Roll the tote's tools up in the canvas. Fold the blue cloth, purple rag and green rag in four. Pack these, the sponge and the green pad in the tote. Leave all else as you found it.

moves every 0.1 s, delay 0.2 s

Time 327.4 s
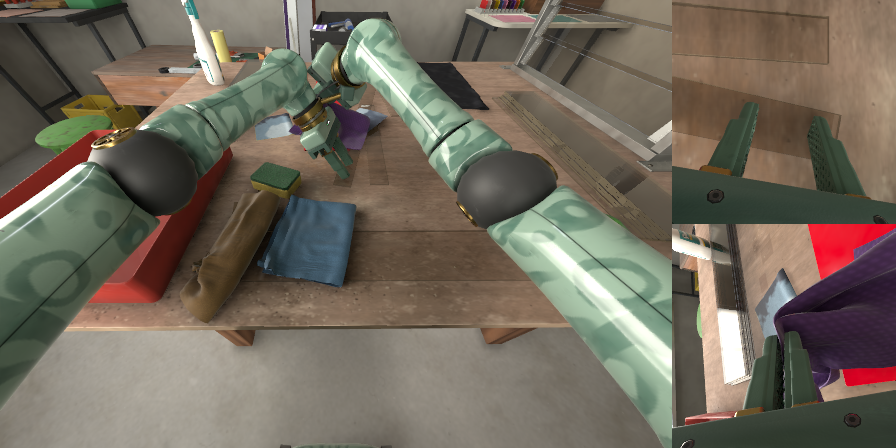C550 R494554396450555567574567500003e553544298 L512583361554583491481501402041e454538299 E500550

R501500501e485506496
R501500501e484505495
Re483503495
R500500501e484501495
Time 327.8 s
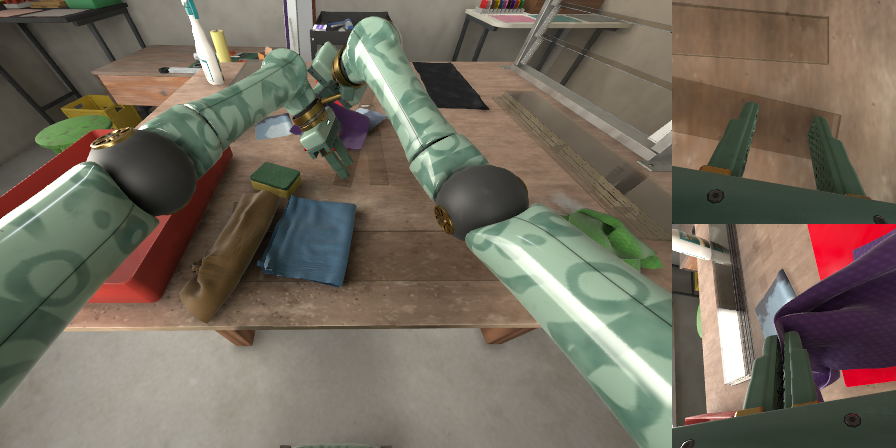C550 R494554396450555566574567500003e547547296 L512582360554583491481501402041e454538299 E500550

R500500501
R499498501
R499497501501501500500
R498497501
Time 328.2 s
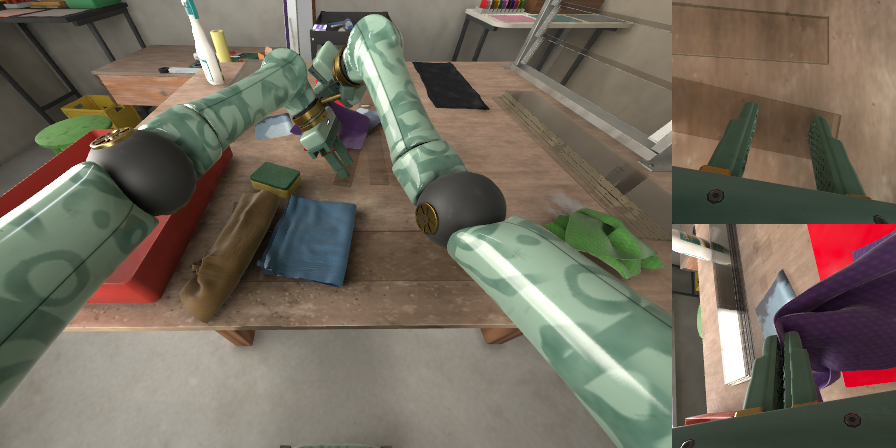C550 R494554396450555566574567500003e542547294 L512582360554583491481501402041e454538299 E500550

R498498501
R498496501
R499497501
R499497501500500501500
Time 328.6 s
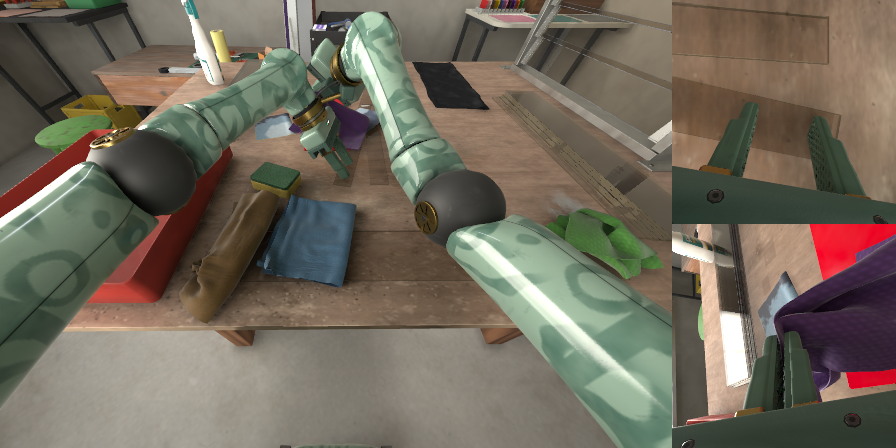C550 R493553396450555567574567501003e541547294 L512582360554583491481501402041e454538299 E500550

hold
hold
hold
hold
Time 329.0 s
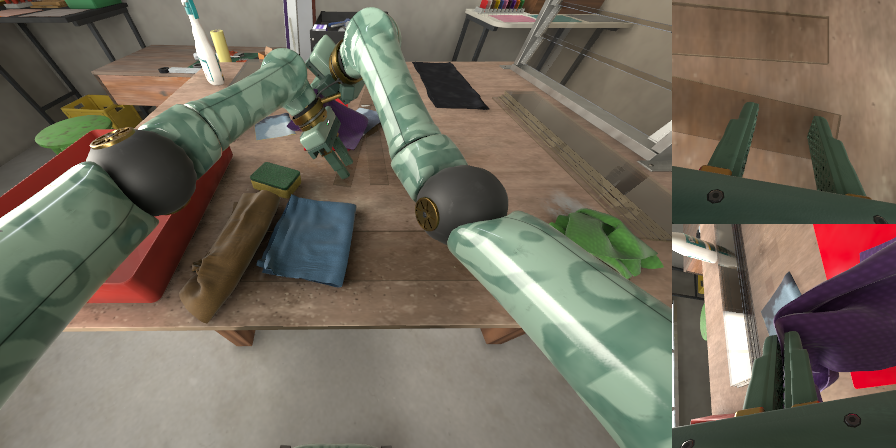C550 R493552396450554567574568501003e541546294 L512582360554583491481501402041e454538299 E500550

hold
hold
hold
hold
